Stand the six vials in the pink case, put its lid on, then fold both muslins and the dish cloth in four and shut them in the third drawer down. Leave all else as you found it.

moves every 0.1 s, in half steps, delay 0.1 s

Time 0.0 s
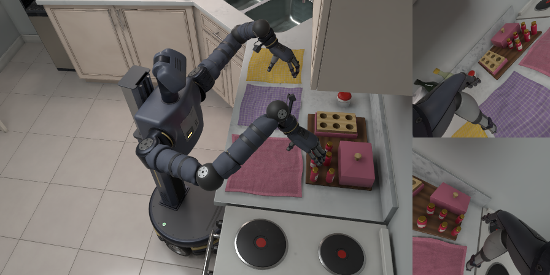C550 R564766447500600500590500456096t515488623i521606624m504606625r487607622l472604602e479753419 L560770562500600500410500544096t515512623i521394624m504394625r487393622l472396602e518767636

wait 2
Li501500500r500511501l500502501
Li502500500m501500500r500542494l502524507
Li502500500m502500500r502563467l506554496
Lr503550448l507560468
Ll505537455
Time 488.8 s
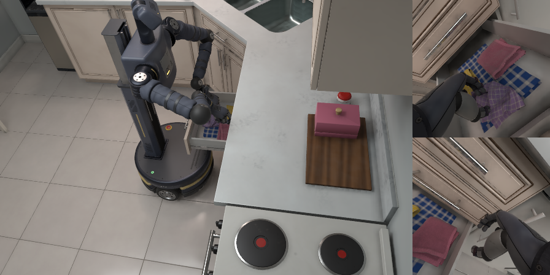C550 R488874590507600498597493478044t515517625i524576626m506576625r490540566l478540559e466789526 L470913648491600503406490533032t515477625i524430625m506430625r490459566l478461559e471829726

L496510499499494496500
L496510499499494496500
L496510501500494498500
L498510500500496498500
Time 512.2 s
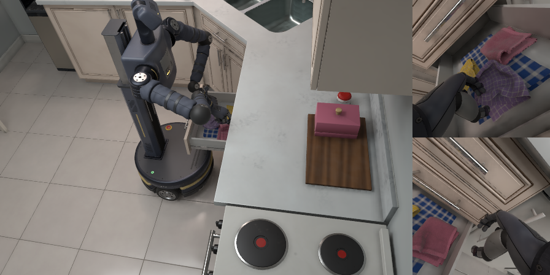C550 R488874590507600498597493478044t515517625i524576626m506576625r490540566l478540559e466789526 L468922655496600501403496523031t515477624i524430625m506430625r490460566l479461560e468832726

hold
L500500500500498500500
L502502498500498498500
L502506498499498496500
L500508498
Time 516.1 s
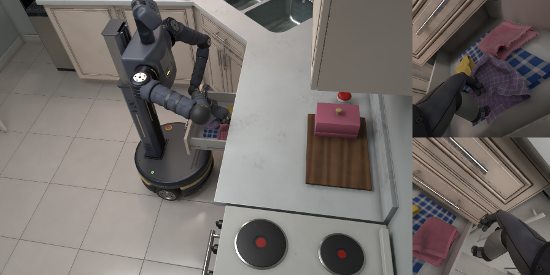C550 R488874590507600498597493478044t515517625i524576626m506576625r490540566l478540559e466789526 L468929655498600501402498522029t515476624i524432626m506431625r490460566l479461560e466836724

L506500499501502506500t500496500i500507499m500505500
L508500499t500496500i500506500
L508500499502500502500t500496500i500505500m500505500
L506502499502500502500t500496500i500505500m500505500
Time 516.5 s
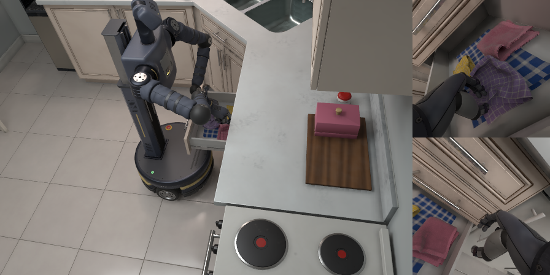C550 R488874590507600498597493478044t515517625i524576626m506576625r490540566l478540559e466789526 L469929654494600501403494522016t515470624i524440625m506437625r490460566l479461560e467835724

L506502499t500496500i500506500m500505500
L506502499t500495500i500505500m500505500
L506502499t500495500i500506500m500505500
L506500499500500498500t500495500i500506499m500505500
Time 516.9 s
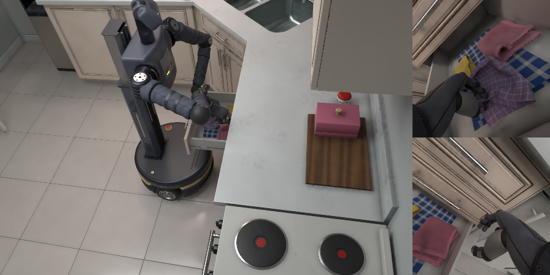C550 R488874590507600498597493478044t515517625i524576626m506576625r490540566l478540559e466789526 L471929654493600502403493522006t515466624i524447626m506444625r490460566l479461560e468834723

Lt500494500i500506499m500505500
Lt500493500m500505500
Lt500491499i499503499m500505500
L500502498t501483495i497506498m499506497
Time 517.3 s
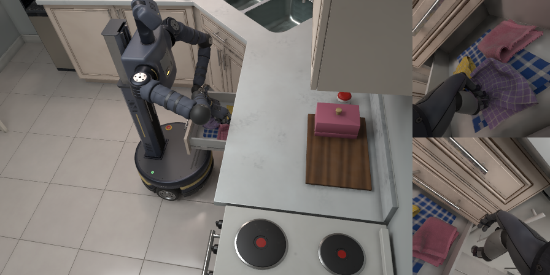C550 R488874590507600498597493478044t515517625i524576626m506576625r490540566l478540559e466789526 L472929654494600502403494522000t515464626i525452625m506449626r490460566l479461560e468834723

Lt504465484i494514493m498514491r500500497l500500498
L500502500t507451470i491522488m497521485l501500497
Lt508450468i491523487m497522485r500500497
Lr500500497l501499497
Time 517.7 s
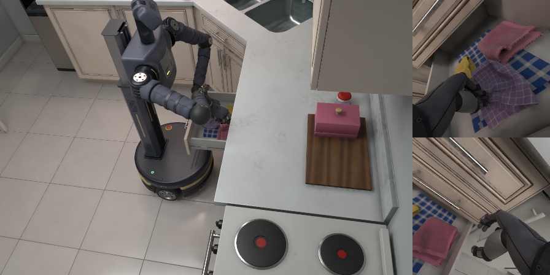C550 R488874590507600498597493478044t515517625i524576626m506576625r490540566l478540559e466789526 L471929654494600502403494522000t515461625i525452625m507451625r490460564l479461558e468834723

hold
Lt508452469r500500497l500500498
Lr500499497l500500498
Ll500500498
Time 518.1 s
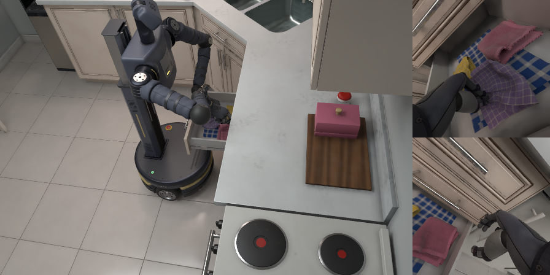C550 R488874590507600498597493478044t515517625i524576626m506576625r490540566l478540559e466789526 L471929654494600502403494522000t515460625i524452625m506451625r490460560l479460555e468834723

Lr500499497l500499498
Ll500499498
Lr500499498
Ll500499499
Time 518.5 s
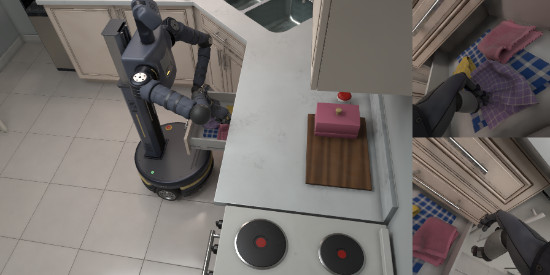C550 R488874590507600498597493478044t515517625i524576626m506576625r490540566l478540559e466789526 L471929654494600502403494522000t515460625i524452625m506451625r490459557l478459552e468834723

Lr499498499
hold
hold
hold
hold
hold
hold
hold
hold
hold
hold
Lt508453469
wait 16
L500498500500500502500
L500494500501500504500
L498492500501500506500
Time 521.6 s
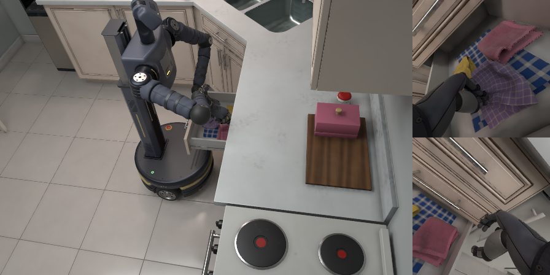C550 R488874590507600498597493478044t515517625i524576626m506576625r490540566l478540559e466789526 L471929654493600502403493522000t514459625i525452625m506451625r490457556l478458551e468834724

L496490501501500508500
L494488503501500510500
L492490503502500512500
L490494503502498512500
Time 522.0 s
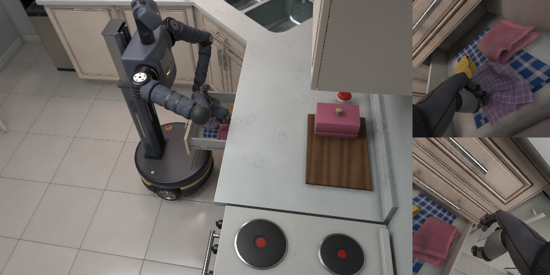C550 R488874590507600498597493478044t515517625i524576626m506576625r490540566l478540559e466789526 L470927654487599503403486522000t514459625i525452625m506451625r490457556l478458551e469832725

L490494503502500512500
L490496503502500512500
L492498503504500512500
L492498503503500508500
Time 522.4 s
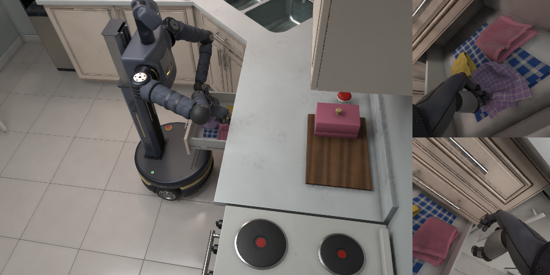C550 R488874590507600498597493478044t515517625i524576626m506576625r490540566l478540559e466789526 L468926655478597504405478521000t514459625i525452625m506451625r490457556l478458551e470830726

L496498501501500506500
L498500500
hold
hold
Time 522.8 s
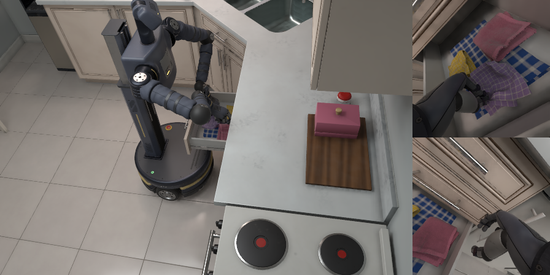C550 R488874590507600498597493478044t515517625i524576626m506576625r490540566l478540559e466789526 L467926655475597505406474521000t514459625i525452625m506451625r490457556l478458551e471830726

hold
hold
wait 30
L496500501500500502500
L494500501501500504500e507496495
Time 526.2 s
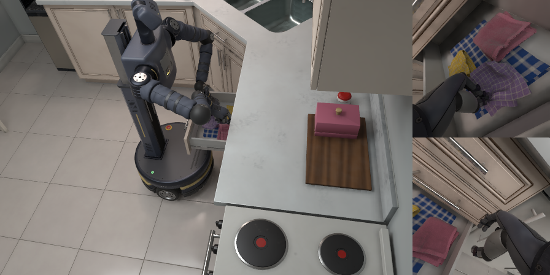C550 R488874590507600498597493478044t515517625i524576626m506576625r490540566l478540559e466789526 L467926655475597505406474521000t514458625i524452625m506451625r490457556l478458551e471830726

L492500501503500506500
L492502501503500508500
L490504501503500510500
L490504501501500510500
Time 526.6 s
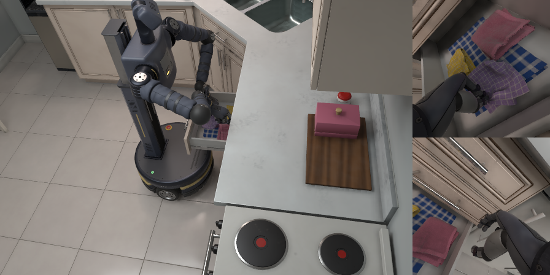C550 R488874590507600498597493478044t515517625i524576626m506576625r490540566l478540559e466789526 L465926656471595507407470521000t514458625i524452625m506451625r490457556l478458551e472829725

L490502501501500510500
L490502501501500508500
L492504501501500506500
L492506501
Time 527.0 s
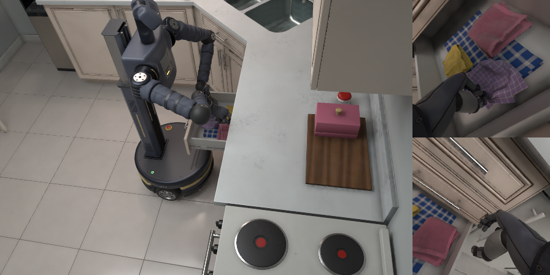C550 R488874590507600498597493478044t515517625i524576626m506576625r490540566l478540559e466789526 L463926656464593508409463520000t514458624i524452625m506451625r490457556l478458551e473829724

L494504501502502502500
hold
L500500500500500502500
hold
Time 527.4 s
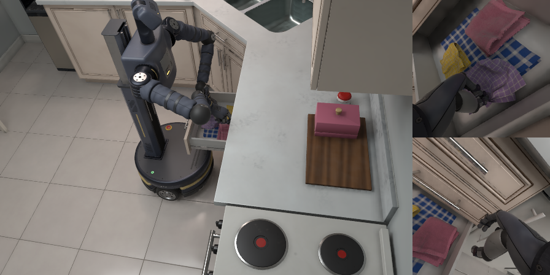C550 R488874590507600498597493478044t515517625i524576626m506576625r490540566l478540559e466789526 L462927656463592509410462521000t515458624i524452625m506451625r490457556l478458551e473829724

L500500500
hold
Lt508455470
Lt505467481i494514493m498513491r500501502l500501501
L498500498t502492495i499494500m500497497r500501503l501501502
Lt500512500i500484501m500485500r500502508l501502507
L498500500t500516501i499482501m499484501r500501505
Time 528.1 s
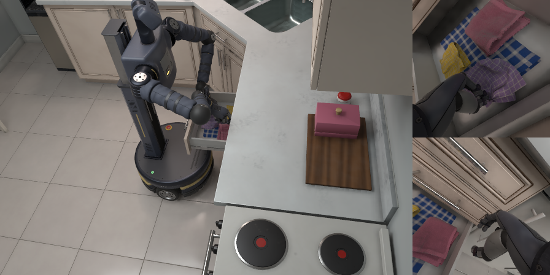C550 R488874590507600498597493478044t515517625i524576626m506576625r490540566l478540559e466789526 L461927656462592509410461520000t515458624i525451625m507449624r490458557l478459552e473829724

Lt499517501i498486499m499486501
L498498500t500507500i499494499m500495500r500500502l500500502
L498496500t500501500i500499500m501500500
L500496500r500500502
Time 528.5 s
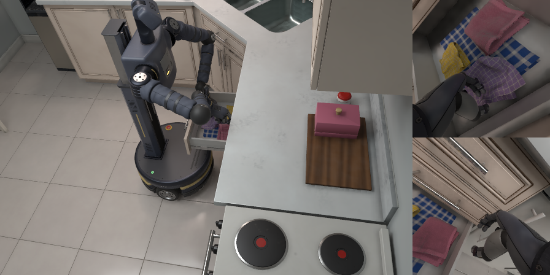C550 R488874590507600498597493478044t515517625i524576626m506576625r490540566l478540559e466789526 L461927656462592509410461520026t515473624i523433625m506433625r490459563l478460558e473829724

L500494500m500501500
L500490500i500501500r500501501
L500488500r500501501
L502484500
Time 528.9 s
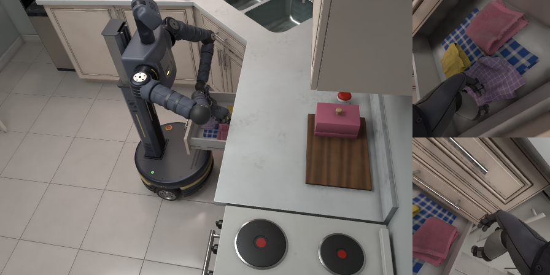C550 R488874590507600498597493478044t515517625i524576626m506576625r490540566l478540559e466789526 L461926656462592509410461520024t515473624i524434625m507434625r490459565l478460559e473829724

L504480499
L504478499
L504478499499504496500
L508478499497510492500
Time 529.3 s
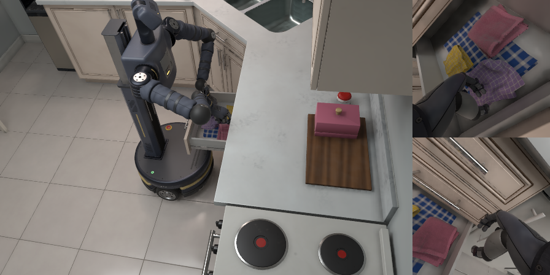C550 R488874590507600498597493478044t515517625i524576626m506576625r490540566l478540559e466789526 L462922656462592509410461520023t515473624i524434625m506434625r490460566l478460559e473827726

L510474497496516486500e507484509
L512468496496522484500
L514466498494524485500
L518468497494526487500
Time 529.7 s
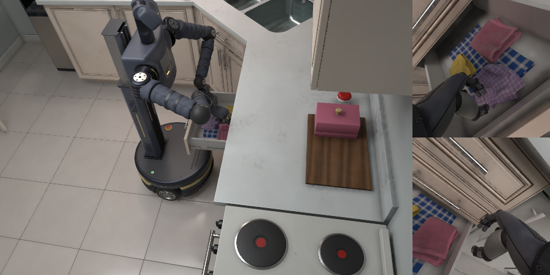C550 R488874590507600498597493478044t515517625i524576626m506576625r490540566l478540559e466789526 L464916656471595510410469531023t515473624i524434625m506434625r490460566l478460559e474824728

L518472495495526491500
L519474493493528493500
L519476491493528495500
L521476493493528495500
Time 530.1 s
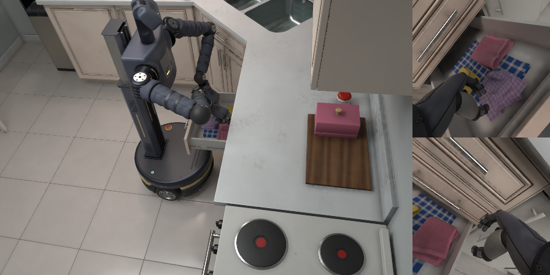C550 R488874590507600498597493478044t515517625i524577626m506576625r490540566l478540559e466789526 L468910655481598510416478550023t515473624i524434625m506434625r490460566l478460559e475819732

L519476493495528493500e513470508
L519478493495528493500
L521478493493528495500
L521476493493528495500
